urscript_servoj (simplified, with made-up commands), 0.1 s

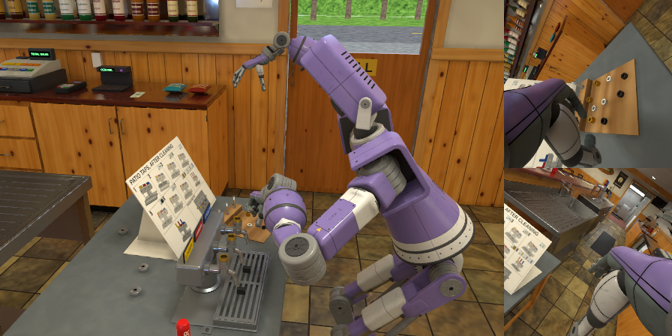R joints 16 115 36 74 118 -71 -6, 522 -453 424, 12 7 -99, 98 12 12, 96, tips 15 -12 123, 21 106 124, 4 106 125, -13 107 122. L joints 86 47 -69 135 42 -63 7, 437 30 83, 38 4 -92, -31 95 -9, 17, tips 17 -24 106, 17 -68 108, 6 -44 75, -10 -40 66. Torso joints 355. Base. Camera 283 1213 789, 12 -91 -40, -99 -14 0
right: servoj([0.2877, 2.0143, 0.6370, 1.2935, 2.0628, -1.2345, -0.1059])
right: rq_move(0)
right: set_thumb([0.015, -0.012, 0.123])
right: set_index([0.021, 0.106, 0.124])
right: set_middle([0.004, 0.106, 0.125])
right: set_ring([-0.013, 0.107, 0.122])
left: servoj([1.5053, 0.8259, -1.2091, 2.3564, 0.7331, -1.0931, 0.1157])
left: rq_move(209)
left: set_thumb([0.017, -0.024, 0.106])
left: set_index([0.017, -0.068, 0.108])
left: set_middle([0.006, -0.044, 0.075])
left: set_ring([-0.010, -0.040, 0.066])
set_torso([0.355])
set_base([0.000, 0.000, 0.0000])

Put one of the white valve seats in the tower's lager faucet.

right: servoj([0.2888, 2.0142, 0.6376, 1.2934, 2.0636, -1.2354, -0.1058])
left: servoj([1.4738, 0.6170, -1.1984, 2.2373, 0.6257, -1.2424, 0.3721])
left: rq_move(219)
left: set_thumb([0.017, -0.026, 0.106])
left: set_index([0.017, -0.066, 0.107])
left: set_middle([0.006, -0.044, 0.074])
